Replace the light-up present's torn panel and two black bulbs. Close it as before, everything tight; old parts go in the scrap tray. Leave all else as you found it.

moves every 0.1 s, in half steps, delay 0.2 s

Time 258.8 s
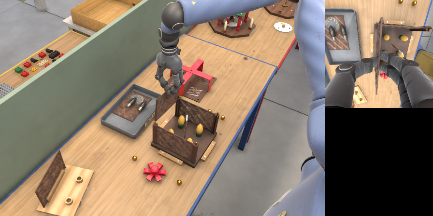C546 R512720499504600492584493446000t500488676i515509679m485509678e616609505

R497508493504500498500
R501496498500500500500
R501494498500500500500
hold
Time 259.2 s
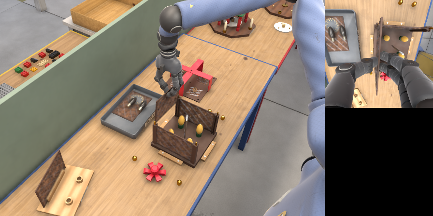C546 R512722498505600495583493445000t500488676i515509679m485509678e614608504

hold
hold
hold
R501486496503500500500
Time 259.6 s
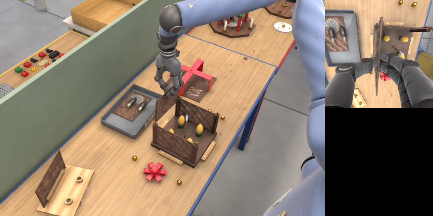C546 R512722498505600495583493445000t500488676i515509679m485509678e614608504

R501478496
R501470496499500502500t500508497i500490496
R501468498496500502500
R500468500496500502500
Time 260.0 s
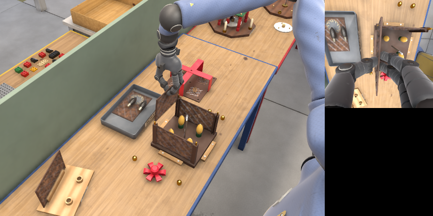C546 R512719498505600496583493445000t500488676i515509679m485509678e614607504

R500468500496500502500
R501474498496500502500
R501482498496500502500
hold
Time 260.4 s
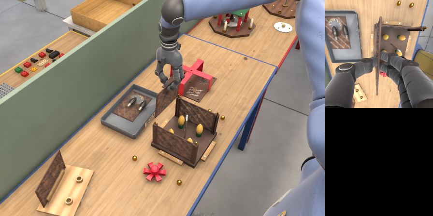C546 R512712499503600492584493445000t500488676i515509679m485509678e618606503

R501496498
hold
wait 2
R502502497499500502500
R504506498499502502500
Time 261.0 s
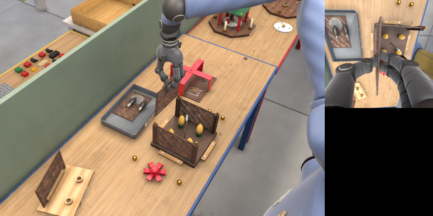C546 R512712499503600491584493446000t500488676i515509679m485509678e619606503

R504508501
R503506500
R502508497
R502508497
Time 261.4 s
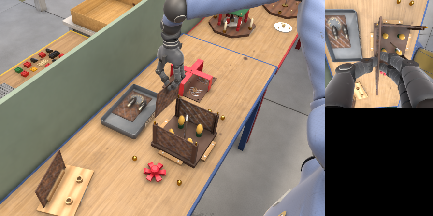C546 R513714499502599490583493445000t500488676i515509679m485509678e620608505

R501508498500502500500e499504502
R501508498
R501506498
R503506500
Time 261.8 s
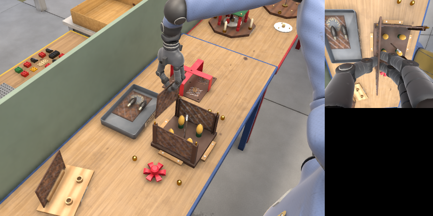C546 R513716499502599490583493444000t500488676i515509679m485509678e620608505

R501508498503500500500
R501510496504500498500
R499508494504500498500
R497508493504500498500
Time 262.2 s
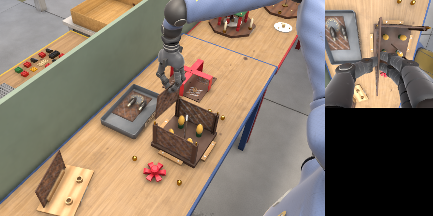C546 R514718500502600490583493444000t500488676i515509679m485509678e620609505

R499508492504500498500
R499508492505500496500
R497508493
R497508493504500498500
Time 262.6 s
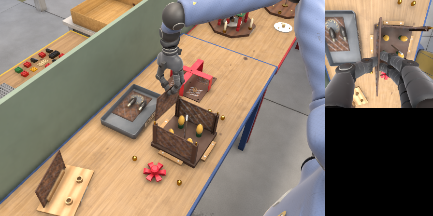C546 R513720499504600493583493444000t500488676i515509679m485509678e617609505

R499506494504500498500
R499506492504500498500
R497508490504500498500
R500496497500500500500
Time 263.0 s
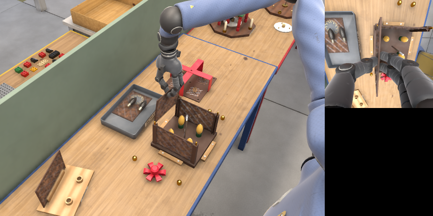C546 R513722498506600496582493444000t500488676i515509679m485509678e614609504

R502490501
hold
hold
hold
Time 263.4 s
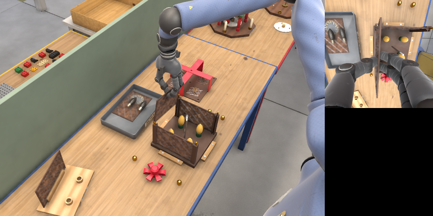C546 R513723498506600496582493444000t500487676i515509679m485509678e614609504

hold
R500486497
R500476497
R501468498499498502500
R502466497496498502500
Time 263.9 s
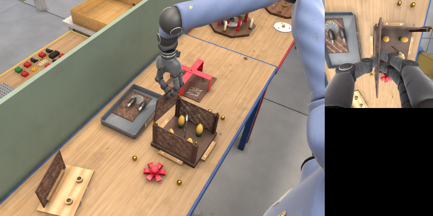C546 R513722498506600496582493444000t500487676i515509679m485509678e614609504

R503464500495500504500
R502466501495500504500
R503472500495500504500
R503480500495500504500
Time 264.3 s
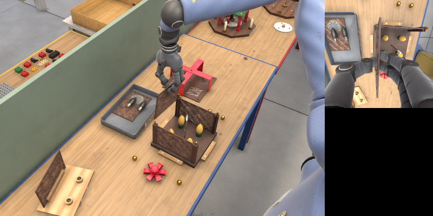C546 R513715499504600494583493444000t500487676i515509679m485509678e617607504

hold
hold
hold
R500500497498500499500
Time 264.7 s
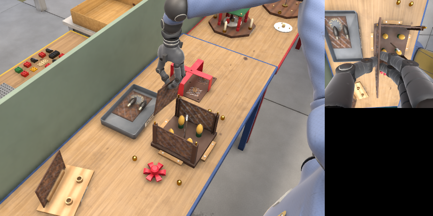C546 R513711499502600491583493445000t500487676i515509679m485509678e620607504

R502504497500502497500
R502508497498502496500
R502508497
R501508498498502499500
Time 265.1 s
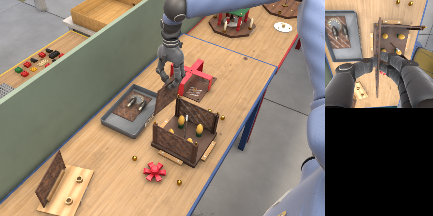C546 R513712499503599490583492444000t500487676i515509679m485509678e620607504

R502508497498502499500
R502508497e492504501
R501508498
R501508498
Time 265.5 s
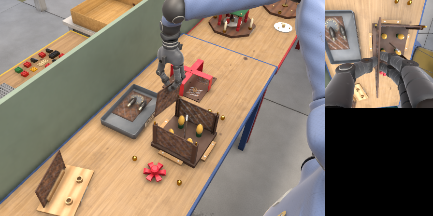C546 R514715499504599488582490443000t500487676i515509679m485509678e618608505

R503508500
R503508500501500498500
R501508498504500498500
R499508494504500498500
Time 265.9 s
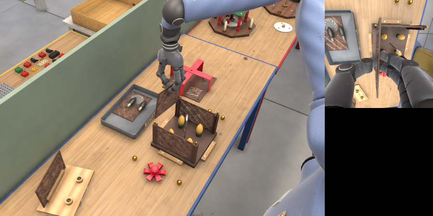C546 R514717500504599488582490443000t500487676i515509679m485509678e618609505

R499508492504500498500
R497508493504500498500
R497506493504500498500
R497506493505500496500
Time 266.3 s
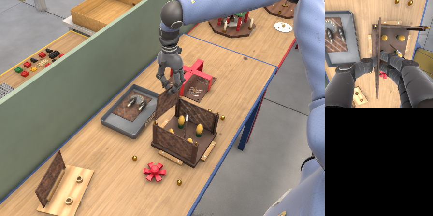C546 R514720499506599490582490443000t500487676i515509679m485509678e616609505

R497508493
R497508490504500498500
R499508492504500498500
R499508492504500498500
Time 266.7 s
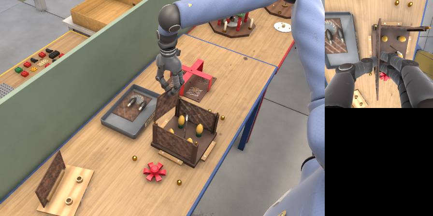C546 R513722499508599493581489443000t500487676i515509679m485509678e613609505

R497508493504500498500
hold
R499500494
hold
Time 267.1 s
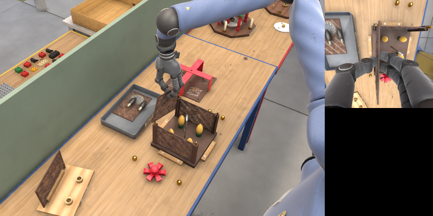C546 R513724498509599495581490443000t500487676i515509679m485509678e611609504

R501498496
R501502496
R500520497
R500540497
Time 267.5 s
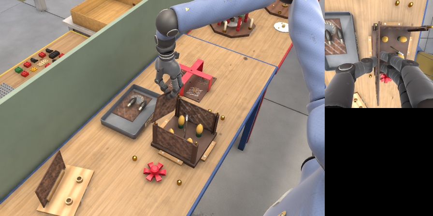C546 R513724498509599495581490443000t500487676i515509679m485509678e611609504

R500552497e489526512
R501558496e491528513
R501560496e487534515
R500562497e488538516
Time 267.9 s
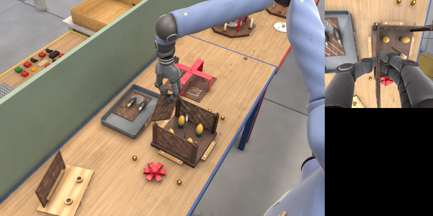C546 R513731498509599495581490442000t500487676i515509679m485509678e609613506

R501566498e487540515
R501562498e490538515
R501552498e490536515
R500540500e492528511
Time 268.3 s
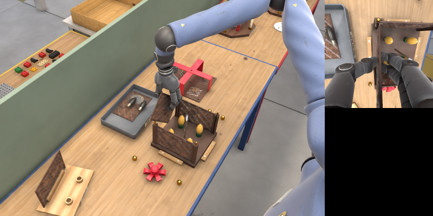C546 R512744498510599496581489443000t500487676i515508679m485509678e606619508

R500524500e495518507
hold
R501494496
hold
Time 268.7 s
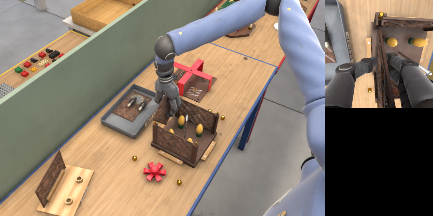C546 R512753498510599495581489443000t500487676i515508679m485509678e605624510

hold
Ri500493496m500494497
Rt500504498i500496498m500497499
Rt500499500i500501500m500499500
Rt500498500i500501500m500501500
Rt500497500i500503500m500503500
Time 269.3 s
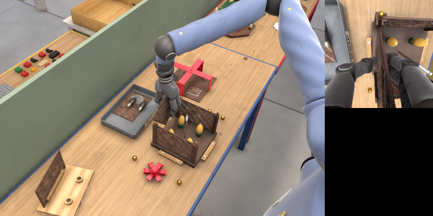C546 R512753498509599495581490443001t500486676i515509678m485510678e605624510

Rt500497500i500504500m500504500
R500494497t500492500i500511500m500509500
R500474497i500512500m500510500
R500450497i500509500
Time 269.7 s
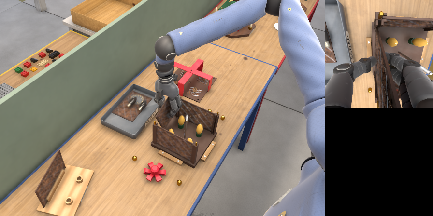C546 R512753498509599496581490443011t500481677i515514678m485515678e605624510

R498422496t500498500
R493410490500498500500e505458482
R464426472500496500500e473462476
R437456453500494500500e436476472
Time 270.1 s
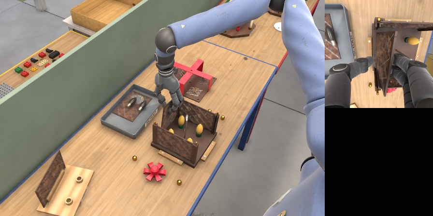C546 R512739497509600496582490443024t500476677i515523679m485522678e608617507

R417486441500492500500e415492472
R410500437500492500500e408500471
R413506436502492501500
R415504437500492503500
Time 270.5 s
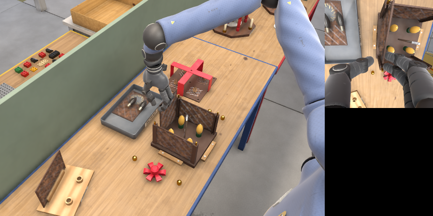C546 R496734487509599496584490447024t500476677i515523679m485523678e592613501

R415504437500490503500
R413504436500490503500e411508459
R411506435500492503500e412508455
R413504436500492503500
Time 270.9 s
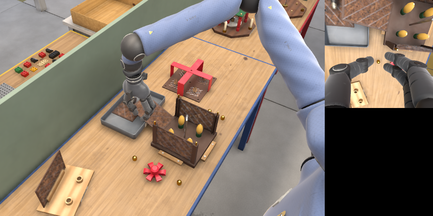C546 R477736474509600497588491453024t500476677i515523679m485523678e573614493

R415504437500492503500
R415506437500492503500
R412506438500492503500
R410506437500490503500e415518437
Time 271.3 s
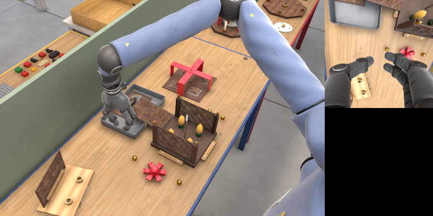C546 R461737462508600498590492458024t500476677i515523679m485523678e559615485

R411504435500490503500e418516432
R413504436500492503500e421520432
R413506436500492503500
R413506436500492503500
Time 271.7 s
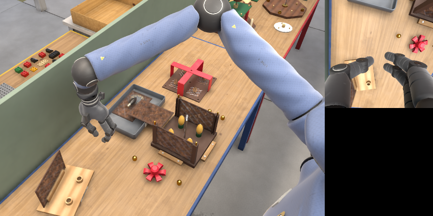C546 R442739449508600498593492464024t500476677i515523679m485523678e542618472

R413506436500492503500
R413504436500492503500
R413506436502490504500
R413504436502490504500
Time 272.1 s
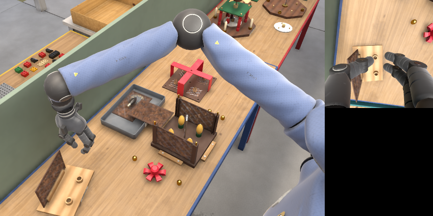C546 R423740436507600498595493469024t500476677i515523679m485523678e526623455

R415504440500492503500
R423504446500494503500
R441504456500494503500
R460502470
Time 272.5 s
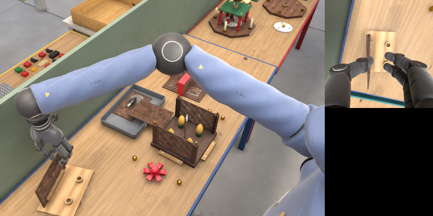C546 R405742423506600498597493475024t500476677i515523679m485523678e512630435

R483500486502498501500
R496496495
hold
R503498500500500503500
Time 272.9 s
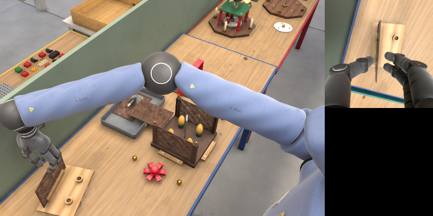C546 R398743418506600499597494478024t500476677i515523679m485523678e504636421

hold
hold
hold
R503496500
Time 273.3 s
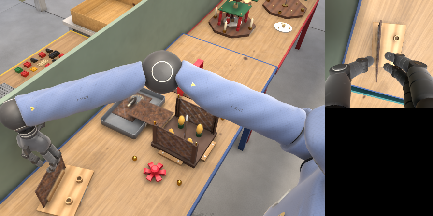C546 R397743418505600499597495478024t500476677i515523679m485523678e505636422

R504496501
R505496503
hold
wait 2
R504516498t500501500i500499500m500499500
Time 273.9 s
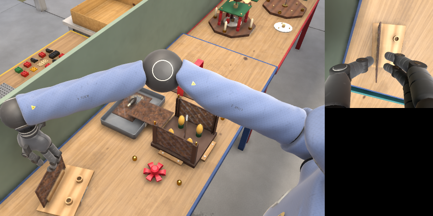C546 R398742419505600499597495478024t500476677i515523679m485523678e505635422

R504532498
R501542498
R501542498
R502540497
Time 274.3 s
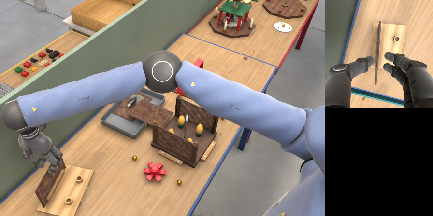C546 R398746419505600499597495478023t500477677i515522678m485522678e505637423

R503530500
R503516500
hold
R502498497
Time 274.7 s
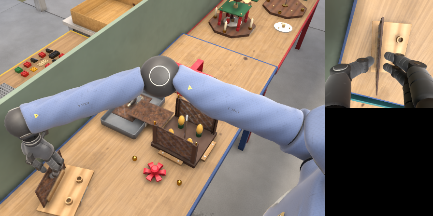C546 R398754419505600499597495478022t500477677i515522678m485522678e504642424

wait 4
R502498497
hold
hold
hold
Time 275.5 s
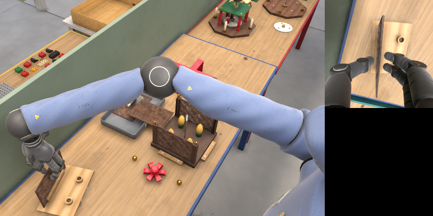C546 R398755418505600499597495478022t500477677i515522678m485522678e504643425

Rt500505500i500494500m500495500
hold
Rt500505500i500494500m500495500
Rt500505500i500494500m500495500
Rt500505500i500494500m500495500
Rt500505500i500494500m500495500
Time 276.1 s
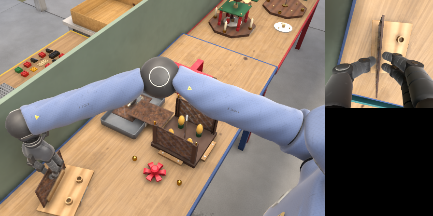C546 R398755418505600499597495478012t500482677i515517679m485517678e504643424

Rt500505500i500494499m500495500
Rt500501500i500498499m500495500
Rt500502499i500497499m500499499
Rt500506497i500494498m500497498
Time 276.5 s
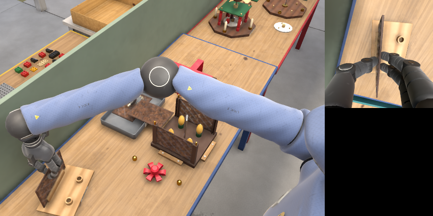C546 R398755418505600499597495478002t500487677i515511679m485512678e504643424

Rt500510496i500492497m500495497
Rt500511495i500491496m500493497
R501484498
R501462498
R507442500t500509496
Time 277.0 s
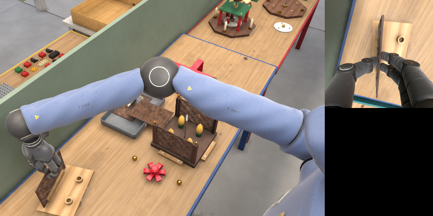C546 R398755418505600499597495478000t500488676i515510678m485510678e503643424

R518432503
R538434512498502499500
R568444521498504499500e547440565
R590452532497506500500
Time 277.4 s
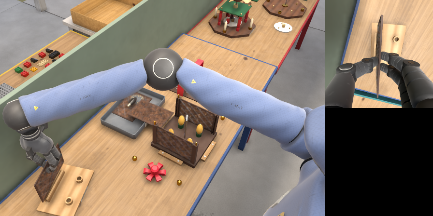C546 R400744419505600499597495478000t500488676i515510678m485510678e506636425

R602454533497506500500
R603456534498508499500
R605458532497508498500
R603460531497506498500
